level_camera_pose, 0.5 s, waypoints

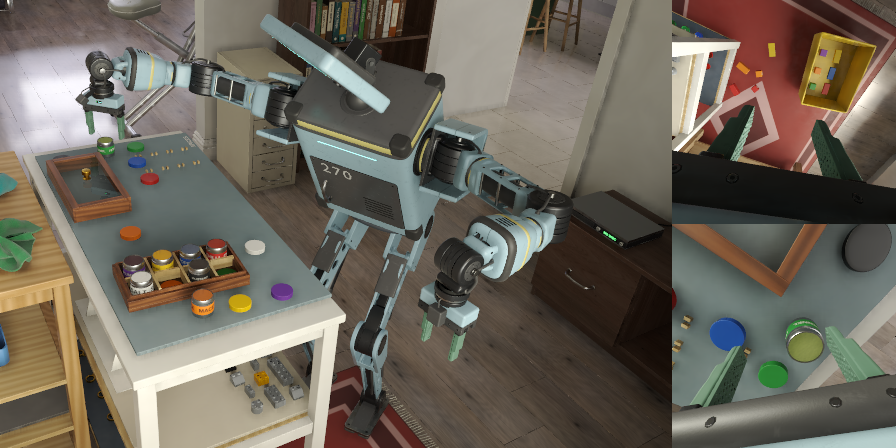R -602 971 1952, 2 100 0, -98 2 21, 85. L 300 955 1089, 0 100 1, 68 1 -74, 62. Base. Camera 1072, 5 53 84, 100 -9 0
R349743738502600500402502521085 L575739522500600501568501426062 B500500500

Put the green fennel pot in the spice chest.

R344744746501600500404501527085
